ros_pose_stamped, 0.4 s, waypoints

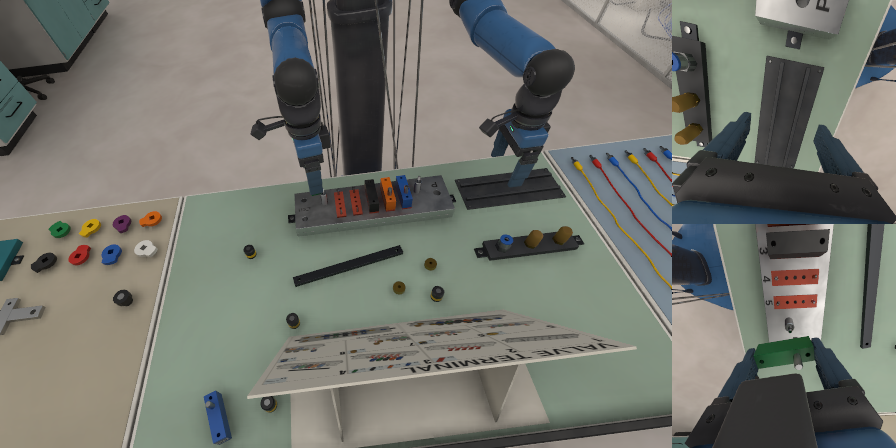R 365 -223 120, 0 -1 -100, 100 5 0, 76. L 420 216 87, 0 0 -100, -100 9 0, 88. Base. Camera 913 -233 659, -60 5 -80, 19 98 -7
right_pose: {position: {x: 0.3654, y: -0.2233, z: 0.1202}, orientation: {x: 0.688, y: 0.726, z: -0.003, w: 0.002}}
right_gripper: {position: 0.0757}
left_pose: {position: {x: 0.4197, y: 0.2160, z: 0.0875}, orientation: {x: -0.676, y: 0.737, z: 0.000, w: 0.002}}
left_gripper: {position: 0.0883}
base: {forward: 0.0000, left: 0.0000, turn_left: 0.000}

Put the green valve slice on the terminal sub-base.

right_pose: {position: {x: 0.3911, y: -0.1416, z: 0.1202}, orientation: {x: 0.728, y: 0.686, z: -0.001, w: 0.000}}
right_gripper: {position: 0.0637}
left_pose: {position: {x: 0.4199, y: 0.2161, z: 0.0868}, orientation: {x: -0.676, y: 0.737, z: -0.001, w: 0.001}}
base: {forward: 0.0000, left: 0.0004, turn_left: 0.000}
